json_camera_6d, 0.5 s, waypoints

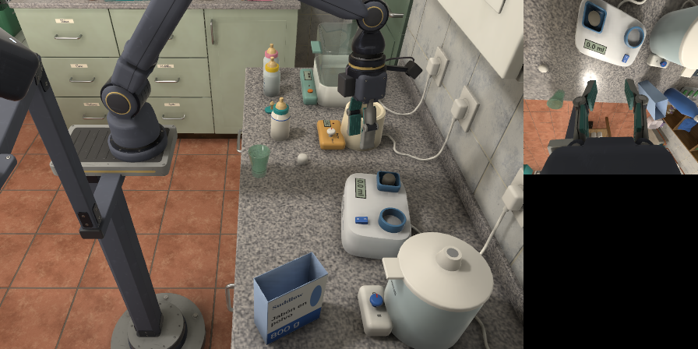R 193 -78 814, 6 83 55, 25 53 -81, 47. Camera 743, 1 -73 -68
{"arm": {"position": [0.193, -0.078, 0.814], "rotation": [0.968, -0.181, 0.176, 0.246, 0.526, -0.814], "gripper": 0.047}}

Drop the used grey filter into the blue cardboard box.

{"arm": {"position": [0.294, -0.030, 0.904], "rotation": [0.925, -0.177, -0.337, -0.135, 0.676, -0.724], "gripper": 0.047}}
